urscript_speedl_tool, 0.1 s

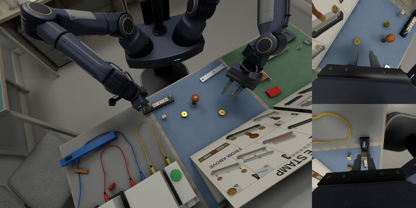R -114 639 268, 32 95 1, -40 12 91, 17. L 236 607 287, -35 88 -31, -81 -11 58, 32. Camera 705, -11 92 38, 99 12 0

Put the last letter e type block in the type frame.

speedl(in_tool([0.007, 0.004, 0.024, 0.00, -0.01, -0.03]), a=5) # right
rq_move(232) # right
speedl(in_tool([0.000, 0.000, 0.000, 0.00, 0.00, 0.00]), a=5) # left
rq_move(181) # left
